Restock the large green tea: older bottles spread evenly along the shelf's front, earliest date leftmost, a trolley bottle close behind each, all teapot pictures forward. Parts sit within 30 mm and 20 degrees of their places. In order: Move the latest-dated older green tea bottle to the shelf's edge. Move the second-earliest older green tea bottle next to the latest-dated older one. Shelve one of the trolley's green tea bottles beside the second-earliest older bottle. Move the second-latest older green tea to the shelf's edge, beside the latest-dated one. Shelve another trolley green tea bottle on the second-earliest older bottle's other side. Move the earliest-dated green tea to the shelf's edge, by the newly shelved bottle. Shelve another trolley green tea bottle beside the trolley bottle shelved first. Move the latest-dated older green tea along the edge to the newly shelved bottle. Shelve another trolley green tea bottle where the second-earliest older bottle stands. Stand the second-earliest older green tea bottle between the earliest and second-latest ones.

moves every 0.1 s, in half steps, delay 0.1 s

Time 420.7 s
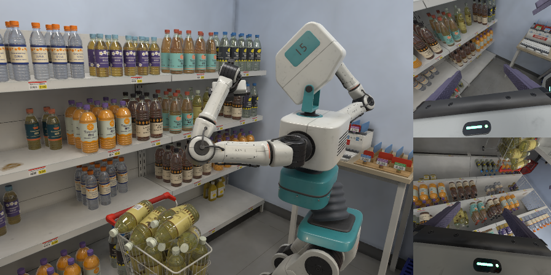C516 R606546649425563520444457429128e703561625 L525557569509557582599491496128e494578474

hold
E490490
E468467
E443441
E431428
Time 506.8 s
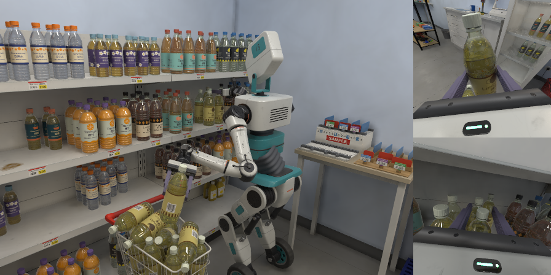C516 R521572802441507580580500560060e612616774 L470643519489538408403476501078e550634569

hold
hold
hold
hold
hold
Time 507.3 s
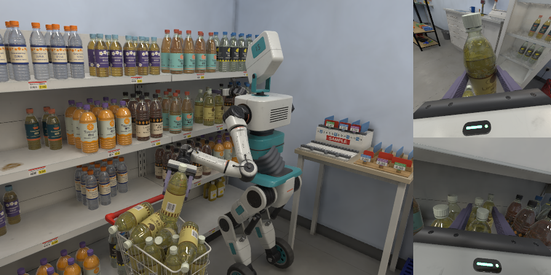C516 R521572802440507580580500560060e612616774 L470642519489537408403475502078e550634569

hold
L501492503
L501490503
hold
hold
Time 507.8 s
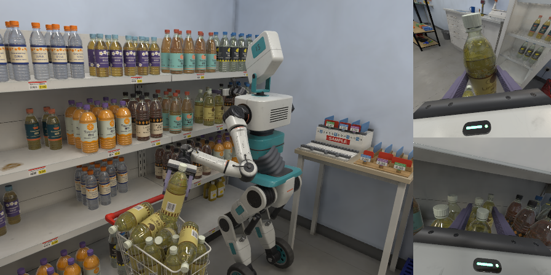C516 R521572802440507580580500560060e612616774 L470642519489537408403475502078e550634569

hold
hold
hold
hold
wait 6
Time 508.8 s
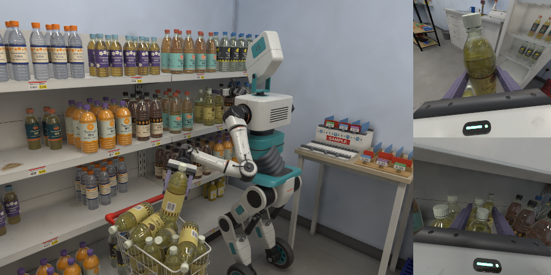C516 R521572802441507580580500560060e612616774 L470642519489537408403475502078e550634569

hold
hold
hold
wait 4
R508500493 L491488516497506501500
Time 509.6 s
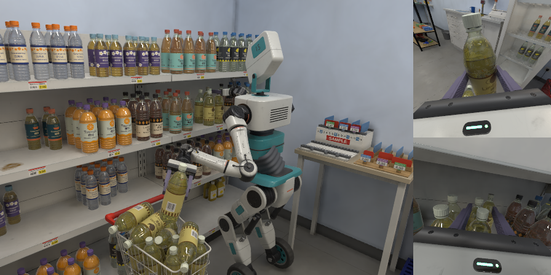C516 R521572802441507580580500560060e612616774 L470642519489537408403475502078e550634569

R517500481 L478482534496514498500
R529502465 L462478560493522497500
R539502452 L448478582493530497500e484518515
R536502444500496500500 L438478593493534497500e481522518
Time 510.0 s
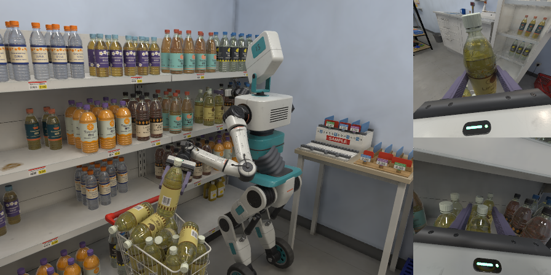C516 R526572795440507580580500560060e613616773 L464639529478535409404478515078e549633568

R523502438500492500515 L438476595493536497500
R497504433500488496500 L437476597491536496500
R469506431501482494500e461494494 L439480597491536496500
R450508431501480492500e453490492 L442488599492536499500
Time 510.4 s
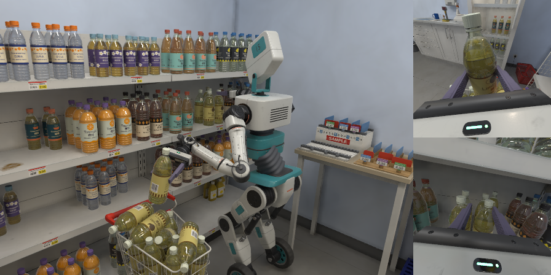C516 R528572781435508575575498566072e611617772 L450635550455532416411483541078e543636570

R441510432500480491500e444490488 L450492600492538499500
R435510431500480491500e442490483 L459498602493538497500
R434512428502478490500 L467504603495536498500
R437520426501476492500 L468506604495536498500
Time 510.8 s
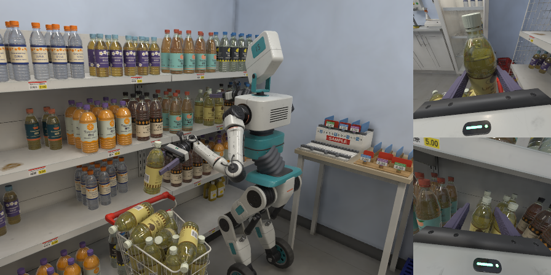C516 R514575765425513565564492576075e599615770 L440635572434530431425488565078e536635568

R443532426499476493500 L469506607495538498500
R450544427498476495500 L471506608494538499500
R454550427497474497500e497524483 L475508605494538499500
R457554426497474497500e502526486 L484512605495538498500
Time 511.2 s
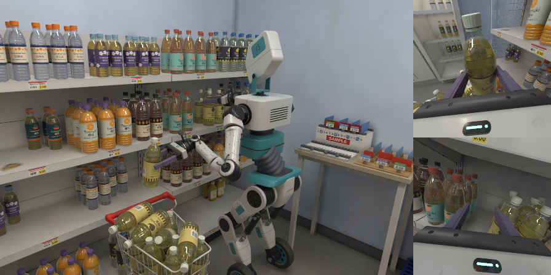C516 R501583748415517550549490587075e591618764 L433638596418529451447493584078e530634568

R457556426497474497500e501528483 L495516603495538498500
R457554426497474497500e502526481 L507522602495538498500
R459554427497474497500e504524482 L514528601496538498500
R463558426498474499500e507526484 L517532600496538498500
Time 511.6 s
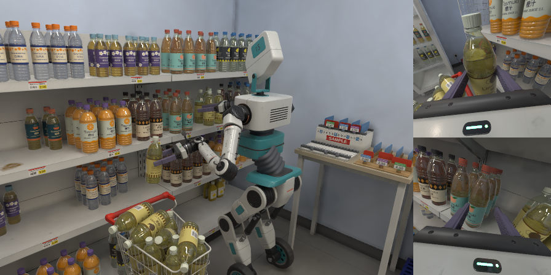C516 R491595732408520532531490595075e591624760 L433644619408530475473498596078e525633567

R465562427496474498500e513528486 L518536600496536498500
R469566431496474498500e518526489 L521536599496536498500
R475570434496474500500e524526491 L526538597496538498500
R480570438496474500500 L538544592498538499500
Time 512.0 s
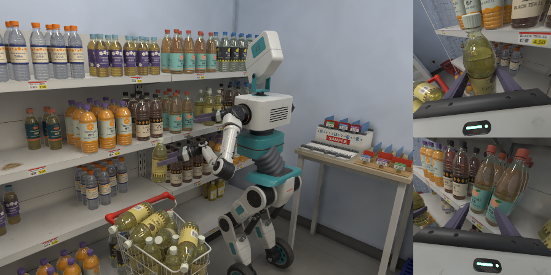C516 R483610716403522513512492599075e593629756 L437653641405532501501501600078e522632568

R481566439496476500500 L548546588499536497500
R482568437496476500500 L558548585499536497500
R481572435496474500500 L561548584501538498500
R481574435496474500500 L562550581502538496500
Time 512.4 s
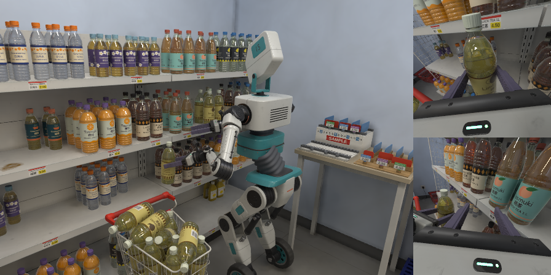C516 R479625702403522494493496600075e597635753 L448664660410534527530502596078e521633568

R481572435496474500500e500508489 L561546578499536497500
R482568437497474501500e493504490 L553538568499530497500
R484562442497476501500e490504489 L542526554501524498500
R488548458496482500500e490504489 L525512531503514499500
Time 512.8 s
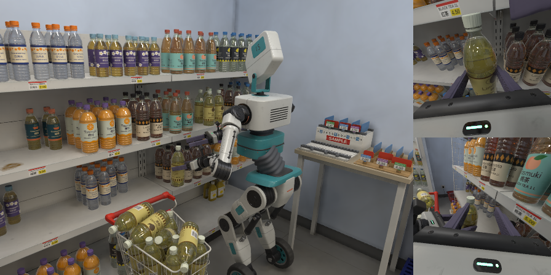C516 R474641688405521475474498597075e598638750 L460675676421536549553501585078e520634570

R493528473498490499500e492500494 L511500514502506501500
R498512486
R499502497500498500500
R502500501
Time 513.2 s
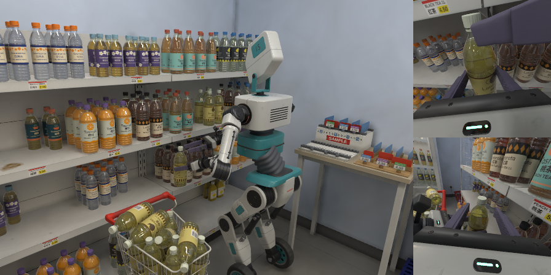C516 R473647682407520468468500595075e596639748 L462676679423537553557501582078e520635571

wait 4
R502498501
hold
hold
L500494500504500502500
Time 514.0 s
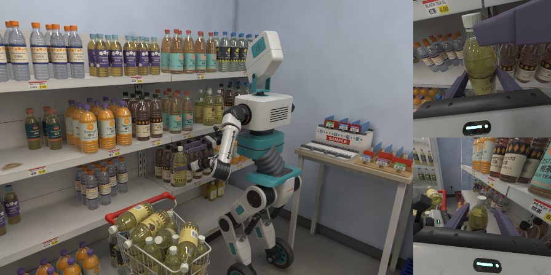C516 R473647682408520468467500594075e596638748 L462676679423537552557501582078e520635571

hold
R495498498
R484498493
R468500488
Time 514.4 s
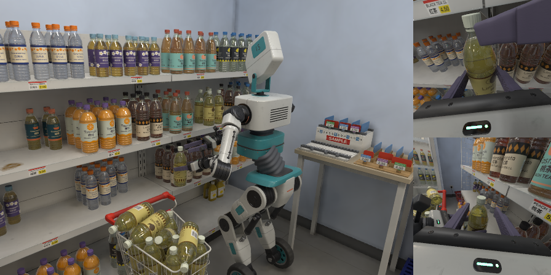C516 R472647682408520468467500594075e596638748 L462676679423536553557500582078e520634571

R453500483
R445500480498502499500
R445500480
R455500484
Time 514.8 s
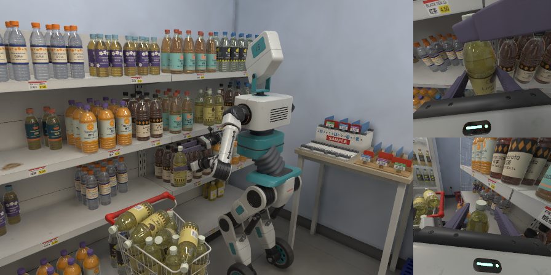C516 R463647679407520468468501595075e587637743 L462676679423536553557500582078e520634571

R472498490
R487498494
hold
hold
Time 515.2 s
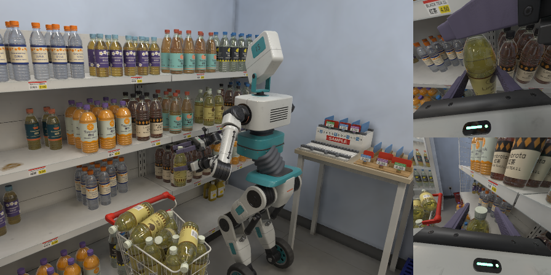C516 R455647676407520468468501595075e581635738 L462676679423536553557500582078e520634571

R500500500500500500460
R500500500500500500460
R502500501500500500460
hold
R500498500500500500460
R500498500500500500460
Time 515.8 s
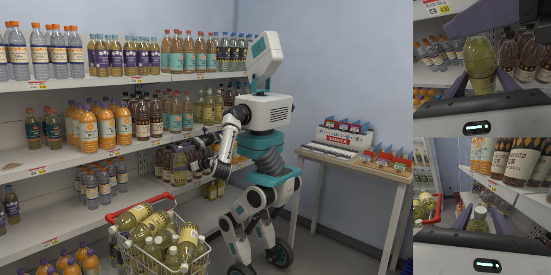C516 R455647676407521468468501595046e581635738 L462676679423536553557500582078e520634571

R499498502500500500465 L503496499501500503500
hold
hold
hold
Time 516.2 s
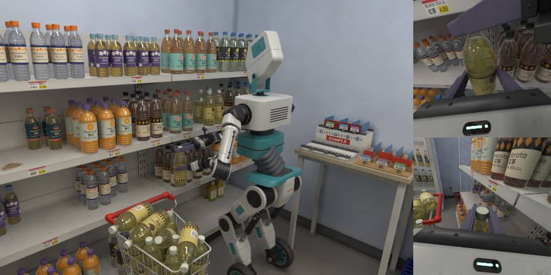C516 R455647676408521468468501595030e581635738 L462676679423537553557501582078e520634571

L501494498
hold
hold
R501500503 L500498500502500501536
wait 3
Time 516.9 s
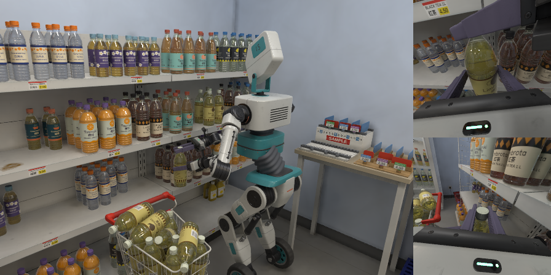C516 R455649677407522469468501595030e581635738 L462675680423536553557501582099e519635571

hold
hold
hold
hold
hold
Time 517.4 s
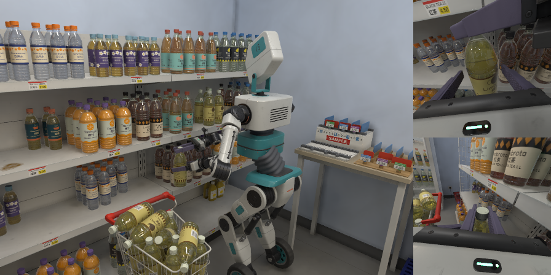C516 R455648676407521468468501595030e581635738 L462676680423536553557500582114e520634571

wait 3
L501500498
hold
hold
L502500501
hold
hold
L516490490
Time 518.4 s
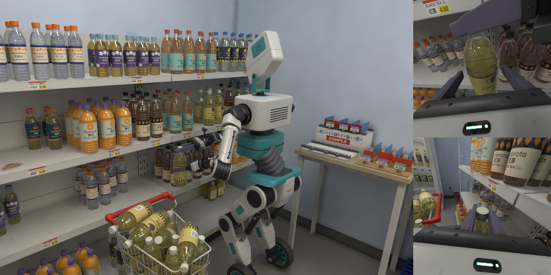C516 R455648676407521468468501595030e581635738 L462676679423536553557501582114e520634571

L535482476
L551476464
L560470459
L559470461
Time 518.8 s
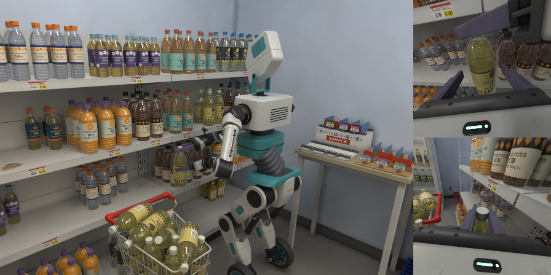C516 R455648676407521468468501595030e581635738 L469673675423536553557500582114e523630566

L550474468
L528486482
L509496495
hold
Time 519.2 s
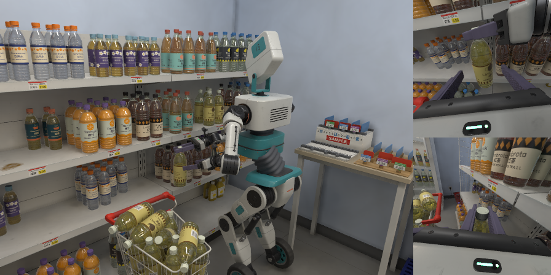C516 R455647676407521468468501595030e581635738 L479668668423536553557501582114e529623560

hold
R512482512500504500500 L490500489498494499491
R524470529500508500500 L477500474496486498500
R540454549500514500500e529500537 L459500455495478498500
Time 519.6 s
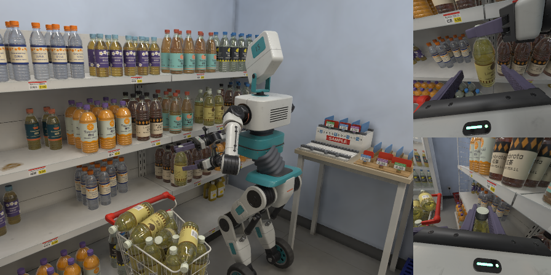C516 R457645678407521470470501595030e582636738 L478668666422537550554501584114e529623560

R552438565500518500500 L442500439494470495500
R558428572500520500500 L434498428492466494500
R558430572502520501500 L433500426491464496500
R558430572502520501500 L433500426491462496500
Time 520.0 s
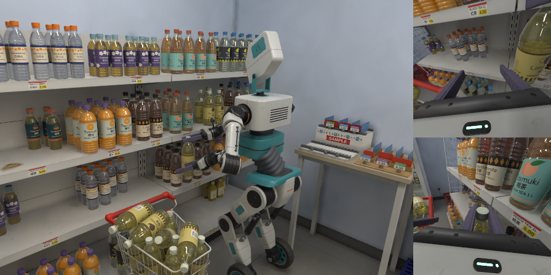C516 R468633692404521483483501599030e590636747 L465668652414542529534504594105e529623559

R559432575499522502500 L433500426491462496500
R559432575499522502500e532488532 L437498426489462495500
R558432572502520501500e526480534 L443498422492462494500
R559430573502520501500e523478532 L454496416494464493500
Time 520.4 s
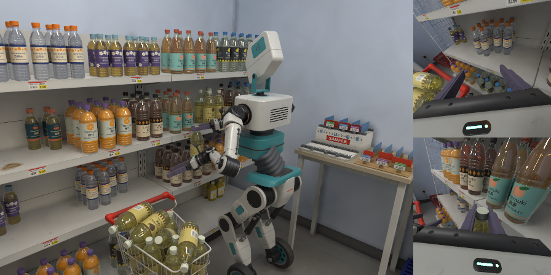C516 R481619709402521499499501600030e598635754 L450668636411546501506510599105e528626562

R559432573500522500500e519478531 L468494411495464491500
R552426569500522500500e506474527 L480492408498462490500
R543418561502520501500e488468523 L485492406500462491500
R526406545502520501500e456456520 L489492403500464491500
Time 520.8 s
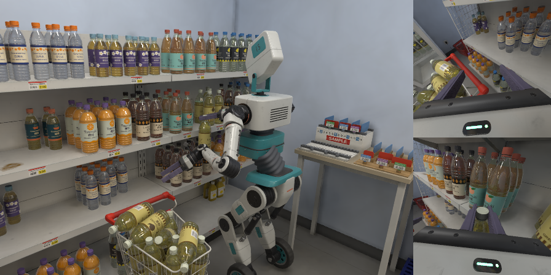C516 R493604724403522514514501599030e603629761 L443667616418552476479513597105e528627563

R512394532500518500500e430442510 L491490404498464490500
R504386521499516502500e420432501 L496490406500464489500
R501390522501518503500e424426499 L504488408504464491500
R492404532501518503500 L520484408509466491500
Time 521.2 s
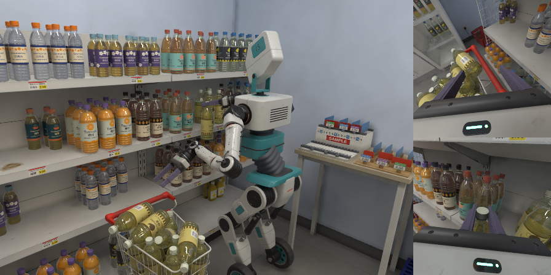C516 R496582731406522526527501596030e590617764 L442665594433559456455515588105e530627563

R482428545500520500500 L534482410513468491500
R470458561500522500500 L541480413516468490500
R462482570502522501500 L547478416516468490500
R457494575501518503500 L552476423519472491500
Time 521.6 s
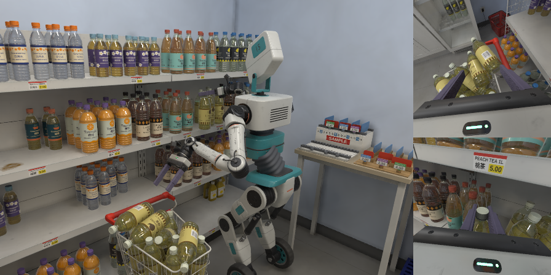C516 R491570742411522540542501591030e580605763 L449661574450569448435510576105e538626561

R459496571501512503500 L559472428524474491500e557502506
R464496571500510500500e508492510 L570464437527480493500e565500512
R464496571500510500500e505486509 L578458449528484495500e569496513
R464494569502510501500e500488504 L576458457530486496500e561494514
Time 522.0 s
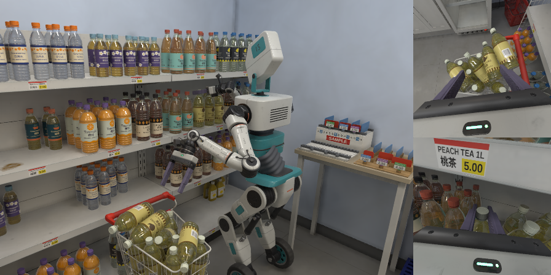C516 R481570759416522549551501586030e580604764 L464654560464582456424501565105e551626563

R463496569502510501500e497488501 L567464462528490497500e547494512
R463494569500510500500e494486499 L545476474519494497500e528496506
R464494565500510500500e490484498 L524488487510496498500
R468496556500508500500e492484499 L509494495
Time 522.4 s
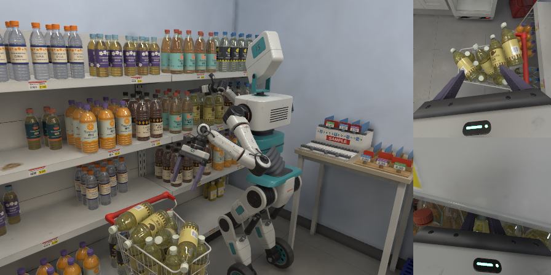C516 R473570775420522556558500582030e580602764 L476647553467589469420491559105e562625565

R476498544501506503500
R487504525502504501500
R495508506
R501510498
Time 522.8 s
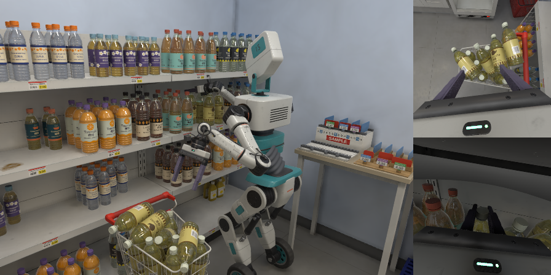C516 R468572783423521560561500579030e578600764 L477647553468590469419491558105e563624565

R501506498499500502530 L501500498
R501502498
hold
hold
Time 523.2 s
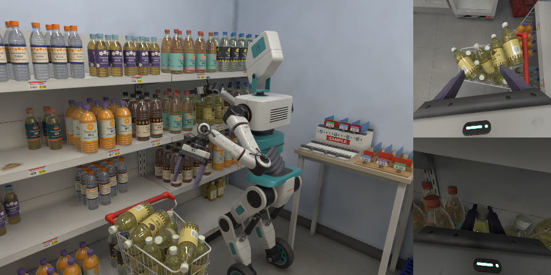C516 R468574783423521560561501579030e579602764 L477647553468590469419492558105e563624565

hold
hold
hold
hold
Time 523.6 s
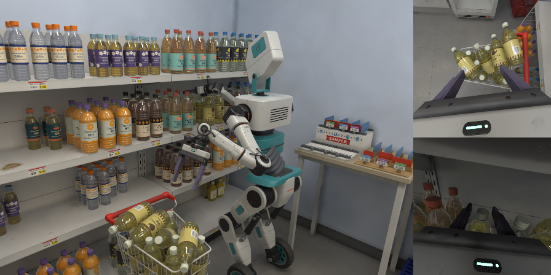C516 R468573783423521560561501579060e579601764 L477647553468590469419491558105e563624565

hold
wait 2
R500502500
R499504502
hold
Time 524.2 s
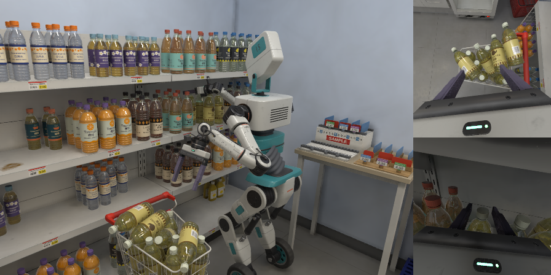C516 R468574783423521560561501579060e579601764 L477647553468590469419491558105e563624565

hold
hold
R513500491
R526500481
R543498467500502500500
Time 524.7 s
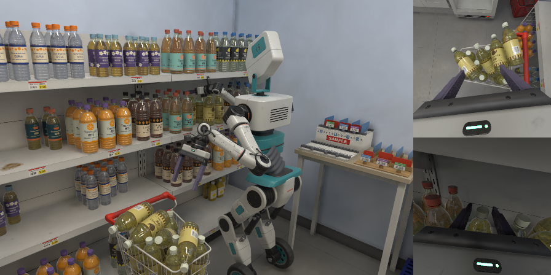C516 R469574782423521560561501579060e579602764 L477647553468590469419491558105e563624565

R560498455500502500506
R573498445502500501500e522514510
R580496444503498503500e530514516 L500500500
R585494442505496504500
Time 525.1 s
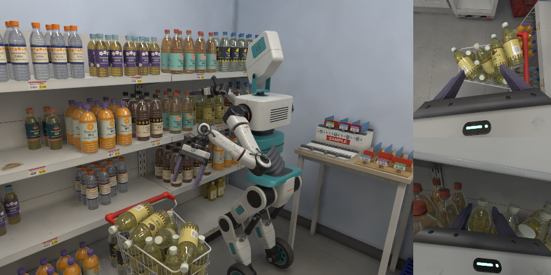C516 R482574773423520560562500579063e583606765 L477647553468590469419491558105e563624565

R588494445505494504500
R587494467505496504500
R585496497
R580498536502502501500
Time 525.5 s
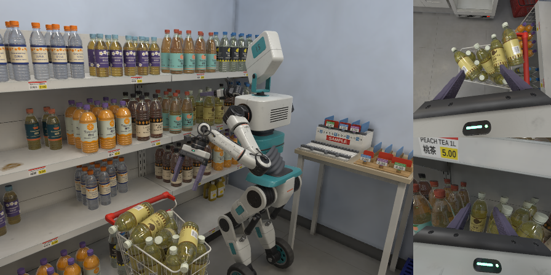C516 R501572762420515558558500581066e591610768 L477647553468590469419491558105e563624565

R576498565500504500500e592508535
R574500579500504500500
R574498584500504500500
R575500582
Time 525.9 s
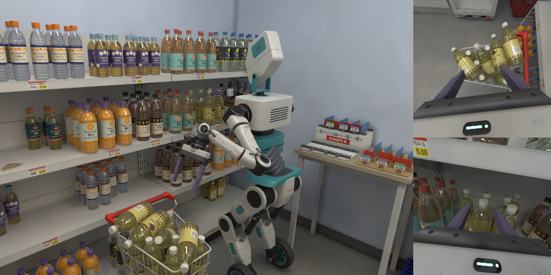C516 R518572774421514559560500580066e610612775 L477647553468590469419491558105e563624565

R574500579
R573500577500496500500
R567500574500492500500
R547500576500488500500
